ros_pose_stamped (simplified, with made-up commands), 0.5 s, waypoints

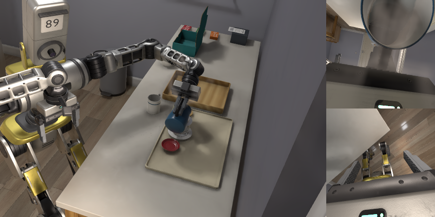R 317 -126 272, 0 0 -100, 0 -100 0, 110. L 440 325 199, 31 -79 -54, 93 36 0, 14. Base. Camera 1074 -564 1005, -50 63 -59, 73 68 10
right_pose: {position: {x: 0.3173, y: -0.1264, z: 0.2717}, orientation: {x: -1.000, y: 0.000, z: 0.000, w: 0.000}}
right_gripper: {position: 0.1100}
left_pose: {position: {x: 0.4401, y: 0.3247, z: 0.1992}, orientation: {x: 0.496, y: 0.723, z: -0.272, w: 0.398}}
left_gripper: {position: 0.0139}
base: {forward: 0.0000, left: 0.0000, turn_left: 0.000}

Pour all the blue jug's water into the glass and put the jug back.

right_pose: {position: {x: 0.3171, y: -0.1267, z: 0.2718}, orientation: {x: -1.000, y: 0.000, z: 0.000, w: 0.000}}
left_pose: {position: {x: 0.4358, y: 0.3356, z: 0.2105}, orientation: {x: 0.477, y: 0.697, z: -0.302, w: 0.442}}
left_gripper: {position: 0.0000}
base: {forward: -0.0001, left: -0.0001, turn_left: 0.000}
